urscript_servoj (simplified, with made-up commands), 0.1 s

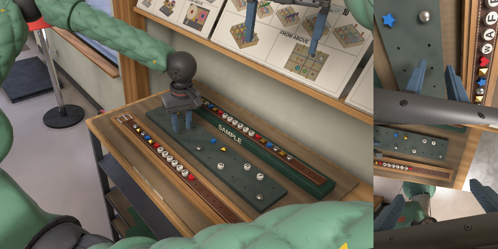R joints 4 133 29 106 142 -101 32, 509 -389 460, 0 0 -100, 0 -100 0, 110. L joints 122 17 -110 109 -63 72 -50, 627 -111 79, 0 -1 -100, -74 67 0, 33. Torso joints 489. Camera -80 -501 683, 71 37 -59, 47 -88 1
right: servoj([0.0662, 2.3292, 0.5032, 1.8550, 2.4756, -1.7670, 0.5606])
right: rq_move(0)
left: servoj([2.1237, 0.2964, -1.9152, 1.9044, -1.1072, 1.2565, -0.8677])
left: rq_move(179)
set_torso([0.489])

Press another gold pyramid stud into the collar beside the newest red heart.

left: servoj([2.1000, 0.3408, -1.9257, 1.8568, -1.1318, 1.2896, -1.0148])
